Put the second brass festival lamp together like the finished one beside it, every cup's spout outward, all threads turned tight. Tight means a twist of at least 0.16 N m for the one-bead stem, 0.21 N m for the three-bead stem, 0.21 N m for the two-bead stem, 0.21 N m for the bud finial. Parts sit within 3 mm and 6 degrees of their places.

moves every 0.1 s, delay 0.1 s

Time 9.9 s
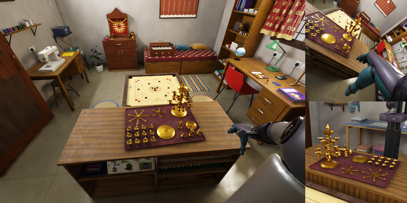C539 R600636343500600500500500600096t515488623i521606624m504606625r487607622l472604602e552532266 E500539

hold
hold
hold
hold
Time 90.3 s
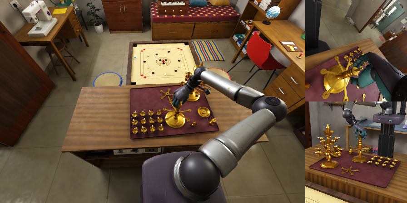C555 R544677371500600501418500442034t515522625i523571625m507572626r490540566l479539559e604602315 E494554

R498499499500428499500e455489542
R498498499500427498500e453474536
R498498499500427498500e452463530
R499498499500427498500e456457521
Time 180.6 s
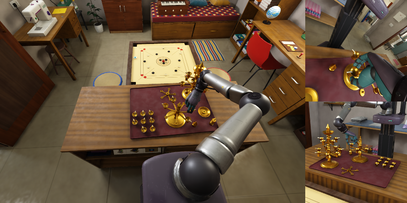C555 R567690372496600494444493417035t515523624i523573625m507573625r490540565l479539558e599605321 E494554

R498436498500468500500
R488439497500465500500
R475446495500464500500e473457511
R458464494499469500500
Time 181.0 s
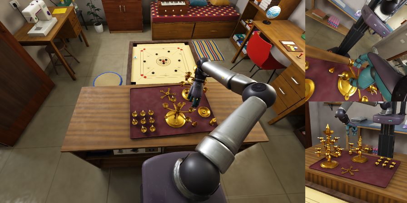C555 R566669371498600494475494403041t515519624i524574625m507575625r490540566l479539559e595592323 E494554

R445484494499476499500
R438502493499484499500
R437512494500488500500
R437518494500488500500
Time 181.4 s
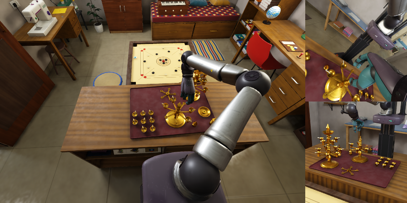C555 R551661370501600493506493400041t515518624i524574625m507575625r490540566l479539559e585584329 E494554

R438522495500485501500
R439524496500480500500
R440527497500475501500e448511528
R443530498501468500500e442510526
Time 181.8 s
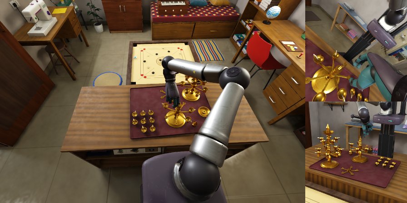C555 R530668369502600493522493403041t515518624i524574625m507575625r490540566l479539559e574587337 E494554

R447535498500463500500e436508523
R453542496500461500500e437511519
R460548495500462500500e443516515
R468554492500465501500
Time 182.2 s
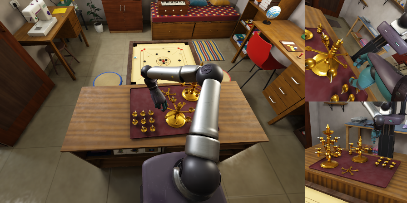C555 R512680368505600494558492419041t515518624i524574625m507575625r490540566l479539559e554591346 E494554

R474557491500468501500
R480558490500471501500
R483557490501475500500
R488549492501481500500
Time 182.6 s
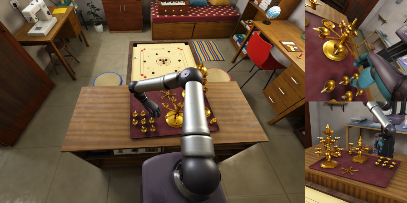C555 R502699366506600496585493448041t515518624i524574625m507575625r490540566l479539559e539600349 E494554

R493538495501488500500
R498523497
hold
hold
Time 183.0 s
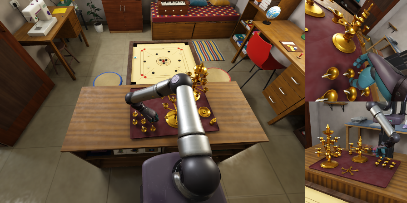C555 R499713364507600497593492463041t515518624i524574625m507575625r490540566l479539559e532608350 E494554

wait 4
R502499500
hold
R502499500
hold
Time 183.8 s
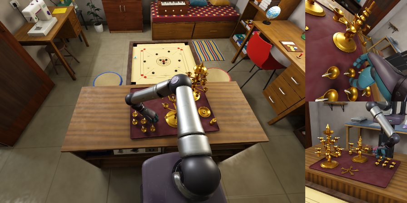C555 R499714364507600498593493463041t515518624i524574625m507575625r490540566l479539559e532608350 E494554

hold
R501504499
R501509499
R501513499
R500514499t500503500i500498500m500497500
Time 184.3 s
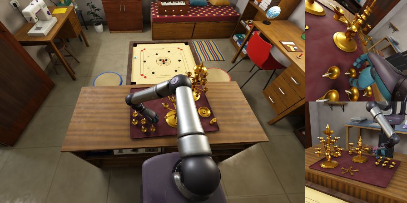C555 R499716364507600498593493463041t515518624i524574625m507575625r490540566l479539559e531609350 E494554

R500513499t500504500m500498500r500500499
R500511499i500496500m500496500r499500500
R501509499t500499500i500499500m499500500
R501509499t500503500i500498500m500498500r500500499l500500499
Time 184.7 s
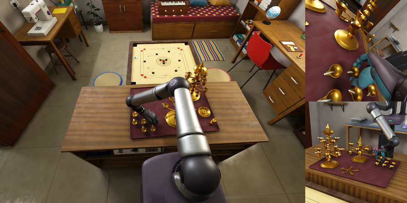C555 R499720364507600498593493463035t515522624i524571625m507572625r490540566l479539559e530613350 E494554

R501508499i500496500m500496500r501500500l500499500
R501506500
R501504499t500503500i500497500m500496500r500500501l500500501
Rt500500501i500499500m500501500
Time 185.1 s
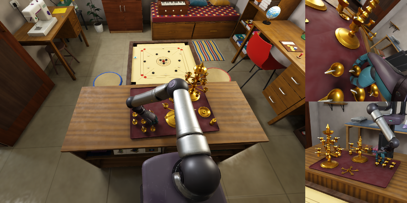C555 R499723364507600498593493463029t515524624i524568625m506568625r491540566l479539559e529615350 E494554

R501500499t500503500i500498500m500499500r500500499l500500499
Ri500495500m500496500r499500500l501500500
Rt500505500r499500500
R501500499i500495500m500495500r500500501
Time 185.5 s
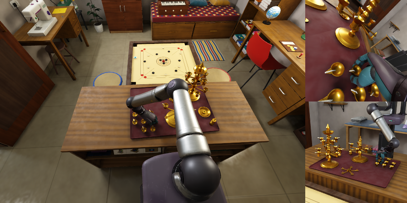C555 R499723364507600498593493463023t516527624i524564625m506565625r490540566l479539559e529615350 E494554

Rt499503500i500496500m500495500
R501500499t499504500
Rt500502500i500499500
Rt500503499i500498499r500500499l500500499
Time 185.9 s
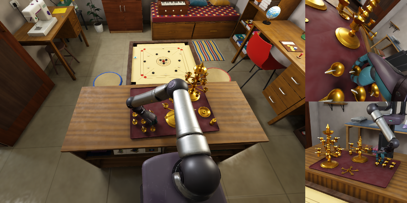C555 R499723364507600498593493463016t515530625i524561626m506561625r490540566l479539560e529615350 E494554

Rt501508497i499495498m500497498r500500497l500500498
Rt501511497i499494498m500496498l500500497
Rr500500497
Rr500500497l501501497
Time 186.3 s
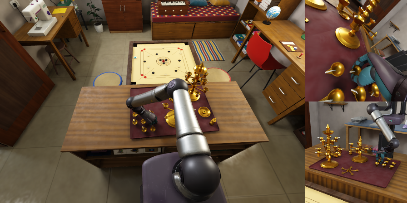C555 R499723364507600498593493463012t515532624i524560625m506560625r490540564l479539557e529615350 E494554

Ri499494499r500500497
Rr500500497l501501498
Ri499494498r500500497l500500498
hold
Rr500501497l500500498
hold
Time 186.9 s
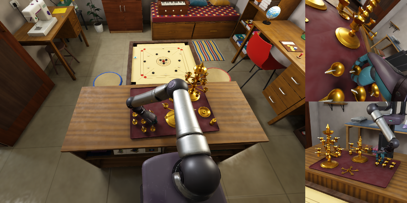C555 R499723364507600498593493463012t515532624i524559625m506560625r490540559l479540553e529615350 E494554

R501493499500496500500
R502483499500490500500t502509498r499501499l500501499
R503469499500481500500
R506457498500471500500
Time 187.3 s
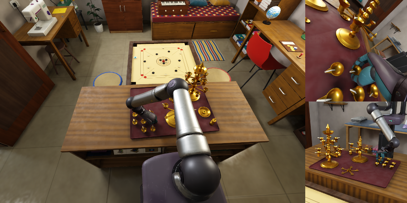C555 R499722364507600498594493467012t515532624i524559625m506560625r490541557l479540552e529614350 E494554

R509452497500463500500r500502499l500501499
R513453496500459500500e518448494
R517459496500457500500e521449491
R521465495500456500500e523451488
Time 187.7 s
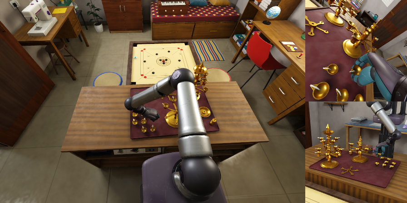C555 R501707364507600501600493505012t516533624i524560625m506560625r490543556l478542551e533597349 E494554

R524471495500455500500e527454486
R526475495500456500500
R528479494500456500500
R529482494500456500500
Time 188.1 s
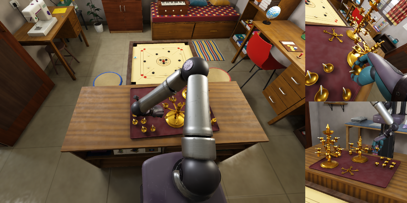C555 R508696363506600504584493554012t516533624i524560625m506560625r490543556l478542551e542581345 E494554

R529484493500456500500
R529486493500456500500e543467472
R527491493500459500500e543475473
R523498494500465500500e539486478
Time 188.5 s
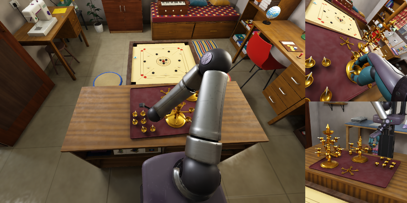C555 R518691361503600506547493588012t516533624i524560625m506560625r490543556l478542551e554568337 E494554

R516502495500475500500e529494485
R509503497
hold
hold
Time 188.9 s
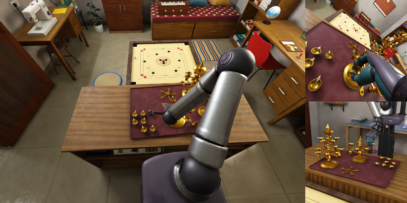C555 R523691360501600506516493599012t516533624i524560625m506560625r490543556l478542551e564565331 E494554

hold
R500499499500500500500
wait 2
R500501500500502500500
R499502501500503500500
R499504501
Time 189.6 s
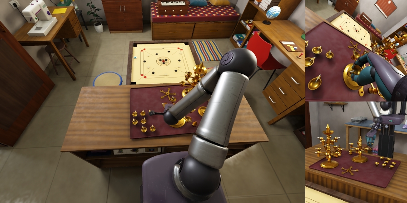C555 R524691360501600506515494599012t516533624i524560625m506560625r490543556l478542551e565565331 E494554

R499505500
R500506499
R501506499
R501506499
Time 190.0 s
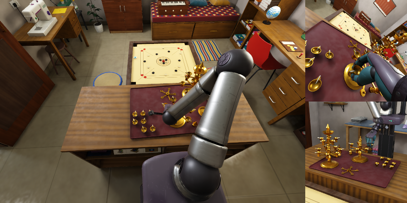C555 R523693360501600506517494598012t516533624i524560625m506560625r490543556l478542551e564567332 E494554

R501506499
R501506499
R500506499
hold
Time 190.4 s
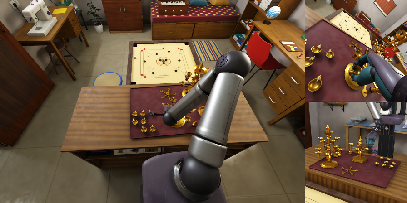C555 R524695360501600506517494598012t516533624i524560625m506560625r490543556l478542551e564569334 E494554

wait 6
R500500499
hold
hold
Rt501504499i499497499m500498499
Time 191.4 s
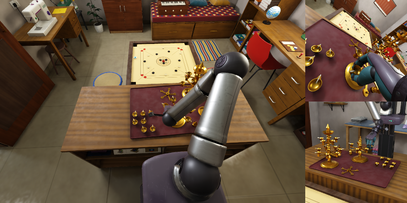C555 R523696360501600506517494598012t516533624i524560625m506560625r490543556l478542551e564570335 E494554

R500499499t500499500i500499500m500499500
Rt500498500i500502500m500502500
Rt500496500i500504500m500505500
Rt500490500i500512500m500512500r500499502l500499501
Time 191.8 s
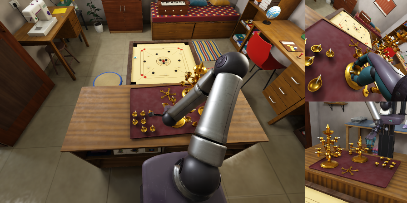C555 R523696360501600506517494598015t515531624i524561625m507560625r490543556l478542551e564570335 E494554

Rt500488500i500514500m500514500r500497504l501497503
Ri500510500r500499505l500499504
Rr500499503l500499503
Rr500501504l501499505
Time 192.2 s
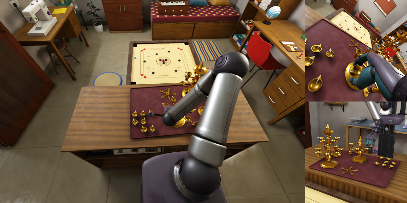C555 R523696360501600506517494598040t515520624i524574625m507574625r490541559l478540553e564570335 E494554

hold
Rr500500503l501500504
hold
Rr500499501
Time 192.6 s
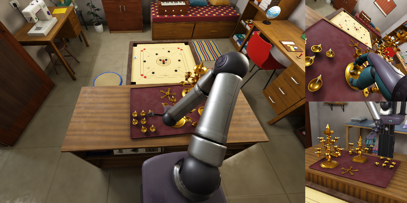C555 R523696360501600506517494598043t515518624i524575625m507576625r490541564l479539559e564570335 E494554

Rr500499501
Rr500499501
hold
R500497499r500500501
R500488499t500505500i499498500m500498500r500500499l500500499
R499476500t500500501i499500500m500501500r500500501l500499500
R495463503500504500500t500504500i500498500m500499500r499500500l500500499
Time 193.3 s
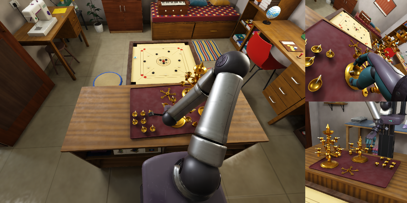C555 R523694360501600506517494598040t515520624i524574625m507575625r490540565l479539559e564569334 E494554

R489457507500509500500t500499500i500501500r500500501l500500501e481459477
R476473518500520500500t500499500m500499501
R464496527500530500500i500501500
R455518533500536500500
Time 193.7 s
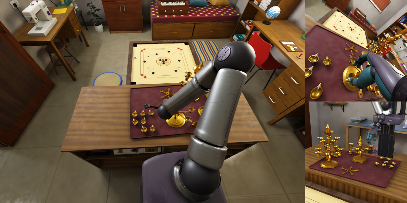C555 R519683365502600506531493595040t515520624i523575625m507575625r490540566l479539560e558558329 E494554

R452528533500539500500e446551541
R455534531500538499500l500500499e448559538
R460539527500535499500
R471547519500525499500
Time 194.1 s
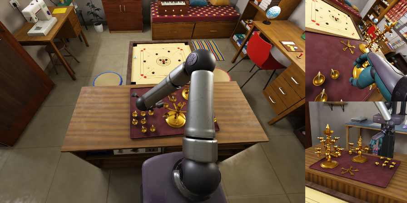C555 R503693376505600505568493573041t515519624i524575625m507575626r490540566l478539560e541572341 E494554

R482553511500515500500
R493550504501507500500
R499540501
R501524500
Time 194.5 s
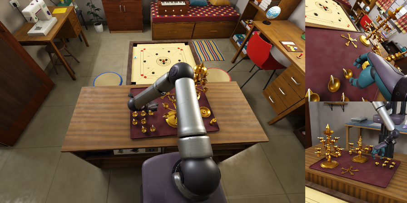C555 R497710380506600504580493559041t515519624i524575625m507575626r490540566l478539559e529591347 E494554

hold
hold
hold
hold
R501504499
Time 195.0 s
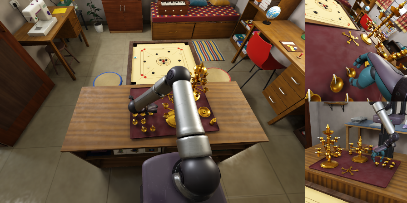C555 R497714380506600504580492559041t515519624i524575625m507575626r490540566l478539559e527596348 E494554

R501509499500500501500
R501513499
R501513499t500501500m500499500
R501512500t500505499i500498500m500497499r500500499
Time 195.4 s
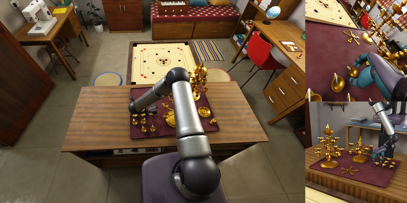C555 R497717380505600504580493559041t515519624i524575625m507575626r490540566l478539559e527598349 E494554

R501511500t500505500i500496500m500495500r499500500
R501510499i500495500r499500500
R501508499t500502500i500499500m500499500r500501500
R501507499t500507499i500497500m500496499r500501498l501501498
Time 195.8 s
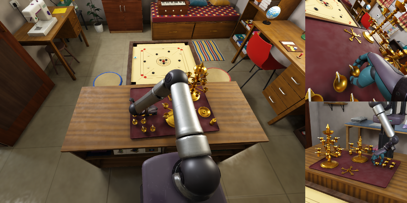C555 R497721380505600504581493559032t515524624i524571625m507570626r490540566l478539559e526601349 E494554

R501506500t500501500i500499500m500498500r501500500l501500500
R501504499t500503499i500497499m500497499r500500499
Rt500499500i500499500m499500500r500500501
R500500499t500504500i500498500m500498500r500500499
